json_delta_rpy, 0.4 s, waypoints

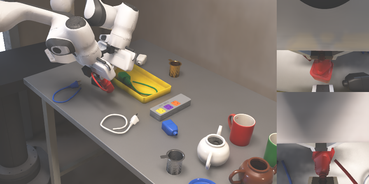R 610 240 126, -9 39 -92, 99 17 -2, 9. L 598 296 123, 7 -41 -91, -98 -18 1, 0. Camera 1733 -436 861, -67 52 -53, 60 80 4

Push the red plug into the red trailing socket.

{"right": {"position": {"x": -9.6, "y": 7.2, "z": -2.0}, "rotation": {"roll": -2.7, "pitch": 0.5, "yaw": 0.4}, "grip": 0.00}, "left": {"position": {"x": -3.5, "y": -14.8, "z": 0.0}, "rotation": {"roll": 3.2, "pitch": 0.5, "yaw": -0.2}}}
